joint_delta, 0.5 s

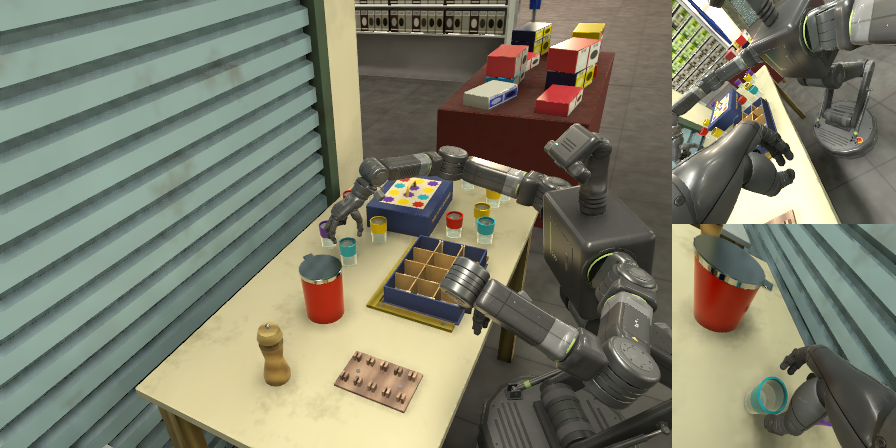R joints 109 37 -88 68 83 -65 18, 683 -219 110, 0 -1 -100, 96 26 0, 68, tips 15 5 124, 24 88 125, 6 89 125, -10 40 66, -22 39 59. L joints 117 62 -82 89 139 -108 -73, 402 299 191, 0 0 -100, 47 88 0, 10, tips 14 -35 124, 24 -59 125, 6 -59 125, -10 -40 66, -22 -39 60. Torso joints 195. Base. Camera 658 1107 970, 4 -85 -52, -100 1 -8

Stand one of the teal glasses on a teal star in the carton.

R487507500509496510501499t500501500i500499500m500498500r500500500l500500500 L499499501503501503503501t500500500i500500500r500500500l500500500 B500500500
